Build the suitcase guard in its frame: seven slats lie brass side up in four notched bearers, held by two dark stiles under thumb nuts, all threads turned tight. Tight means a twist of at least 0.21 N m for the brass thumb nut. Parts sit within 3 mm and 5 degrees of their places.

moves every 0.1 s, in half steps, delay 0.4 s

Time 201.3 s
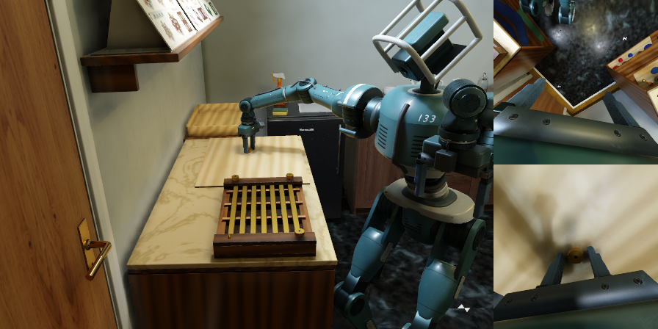C523 R492673693499600498444498417044e555597658 L595604432500600500563500422110e666574424

hold
hold
hold
hold
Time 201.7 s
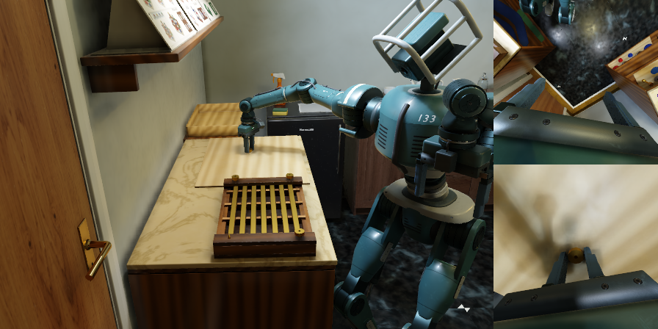C523 R492673693499600498444498417028e555597658 L595604432500600500563500422110e666574424

hold
R500470500
R500436500
R502410499
R500400493499498498500
R498406471499486498500
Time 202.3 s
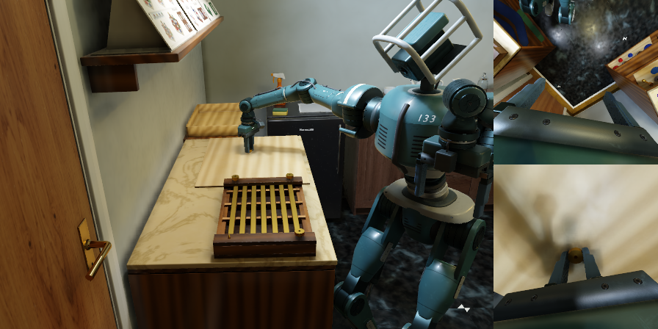C523 R492672693499600498444498417026e555597658 L595604432500600500563500422110e666574424

R493422442500472500500
R492454414500460500500
R493482397500452500500
R492498388500448500500
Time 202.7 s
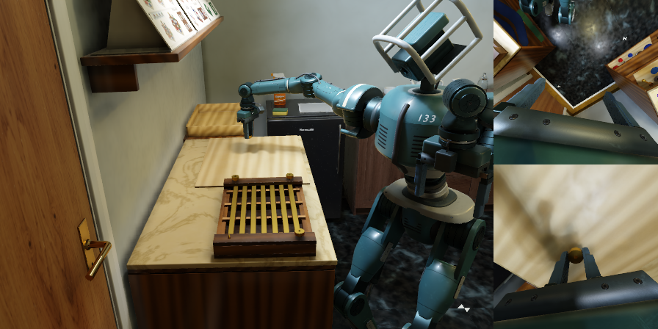C523 R492653692499600498446498416026e559592660 L595604432500600500563500422110e666574424

R492500388497448499500
R492500388497448499500
R492502388497448499500
R491502387500448500500
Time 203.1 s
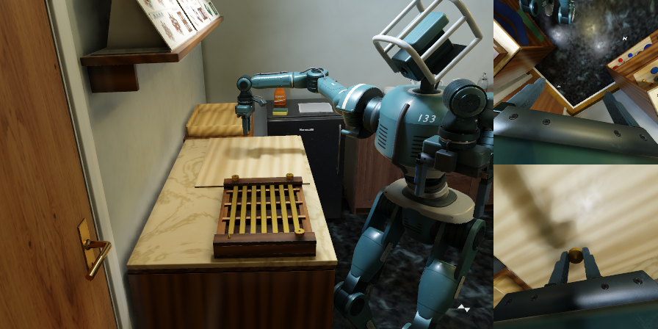C523 R491644676499600499470499405026e564587661 L595604432500600500563500422110e666574424

R492502388500448500500
R492500388500448500500
R494500387497448499500e461520487
R492500388497448499500
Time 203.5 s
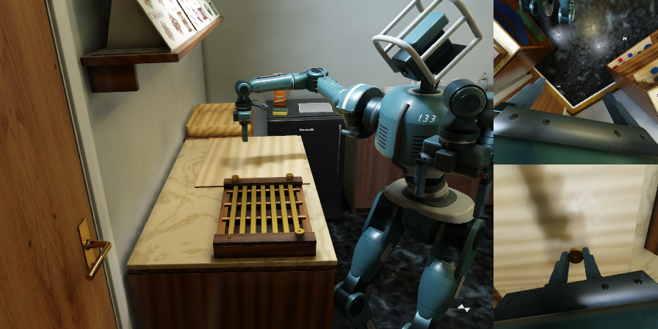C523 R489644650499600499513499401026e564587661 L595604432500600500563500422110e666574424

R492500388500448500500
R492500388500448500500
R492500388500448500500
R493500390500448500500
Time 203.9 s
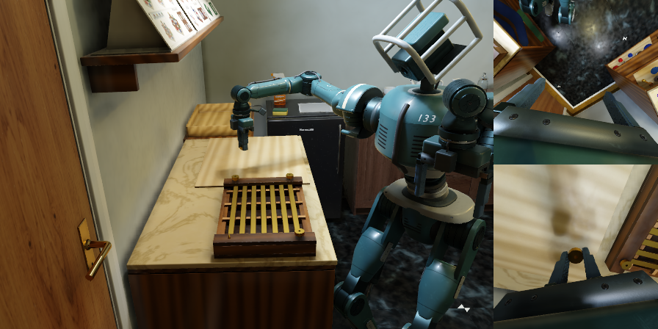C523 R487644626499600499549499413026e556589658 L595604432500600500563500422110e666574424

R495500389500448500500
R493500390500448500500
R492500388498448501500
R492500388498450501500
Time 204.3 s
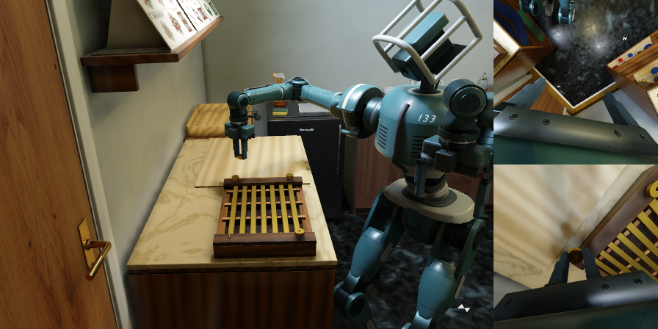C523 R485644602500600499579500439026e544594652 L595604432500600500563500422110e666574424

R493498390500450500500
R493500390500448500500e445514419
R493500390500448500500e451510413
R493498390498448501500
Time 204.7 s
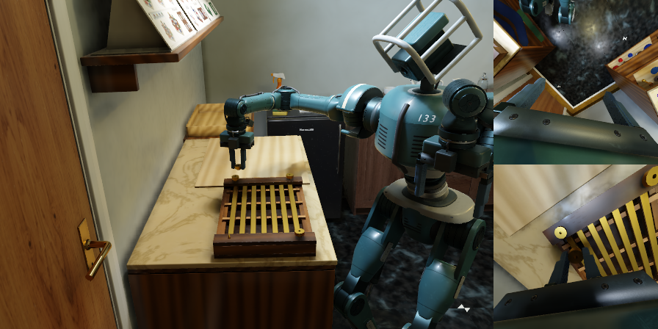C523 R484644578500600499596500473026e529600640 L595604432500600500563500422110e666574424

R495500389498448501500
R493500390500448500500
R493500390500450500500
R493500390499448503500
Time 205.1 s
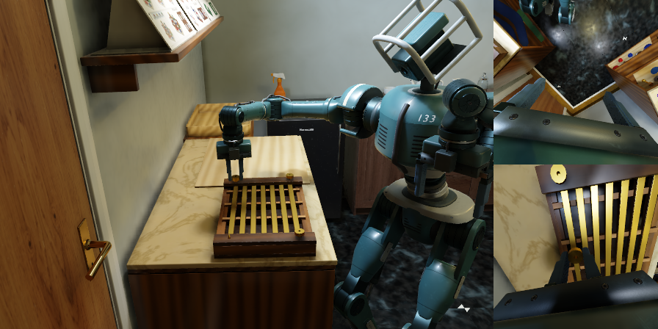C523 R482644555500600499599500512026e517604622 L595603432500600500562500422110e666574424

R493500390499448503500
R493500390498448501500
R491500391498450501500
R491502394498450501500
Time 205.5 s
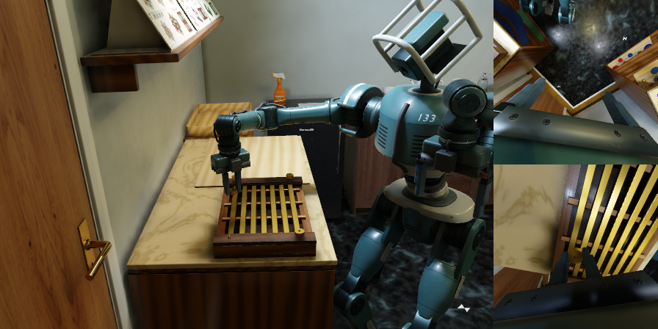C523 R480644531501600499588499548026e510606600 L595604432500600500563500422110e666574424

R493508405499456503500
R496522438499472503500
R496532476498488501500
R496528498
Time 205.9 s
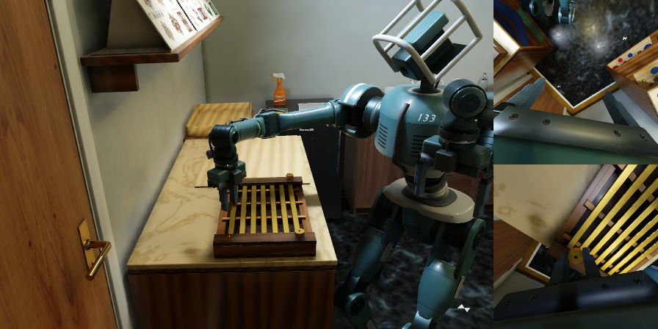C523 R479644508501600499563500578026e510605577 L595604432500600500563500422110e666574424

R498514501
hold
hold
hold
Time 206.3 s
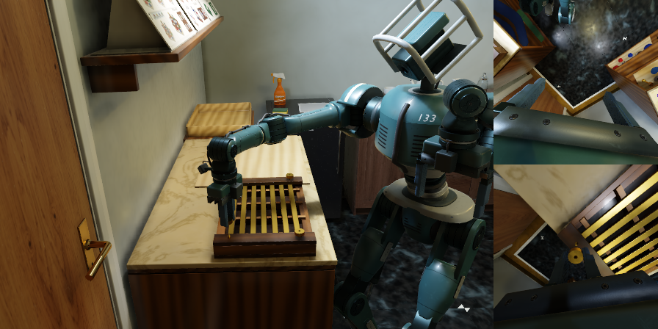C523 R478649497501600499548500588026e513604562 L595604432500600500563500422110e666574424

R500512500
R501526502
R503532501
R503528501503500501500e501504502
R502522499
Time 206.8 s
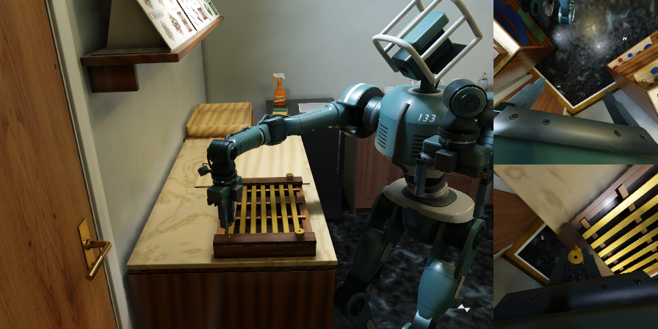C523 R478650497500600499548501588026e513605562 L595604432500600500563500422110e666574424

R499514498500500500500
R500510500
R498508501
R500508500
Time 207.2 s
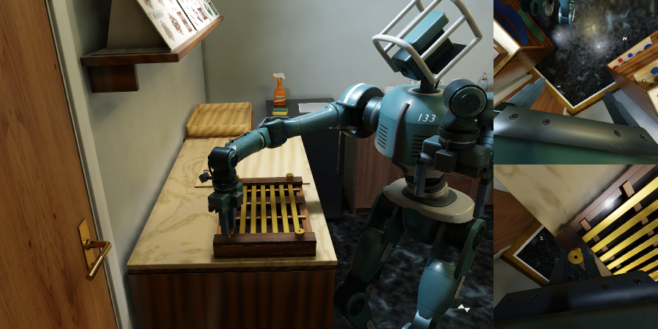C523 R478656497500600500548500588026e513607562 L595604432500600500563500422110e666574424

R500508500
hold
hold
R500502500500546500500
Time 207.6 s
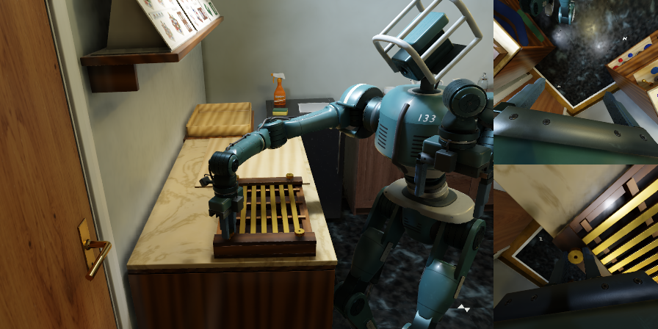C523 R478658497500600500548500588026e513608562 L595604432500600500563500422110e666574424

R500502500500592500500
R500502500500612500500
R500502500500614500500
R500502500500614500500e500502500
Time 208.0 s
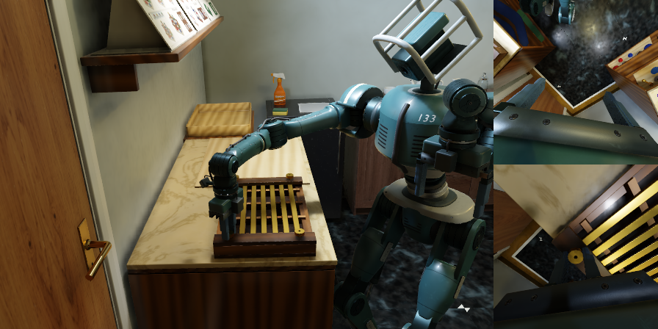C523 R478659497500600500548500588026e514609562 L595604432500600500563500422110e666574424

R500502500500612500500
R500502500500612500500
R500502500500614500500
R500502500500614500500
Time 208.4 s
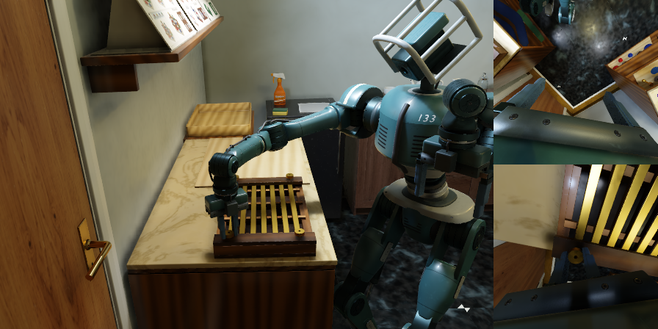C523 R478659497501600500595500532026e514610562 L595604432500600500563500422110e666574424

R500502500500612500500e501504502
R500502500501612502500
R500502500501614502500
R500502500500614500500
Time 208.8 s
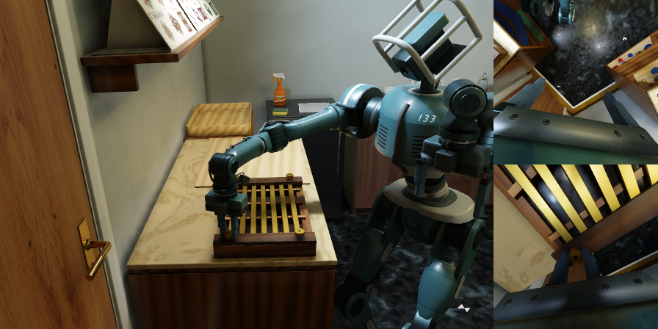C523 R478659497501600500587499451026e514611562 L595604432500600500563500422110e666574424

R500502500500612500500
R500502500500612500500e501502502
R500502500500612500500
R502502499500614500500
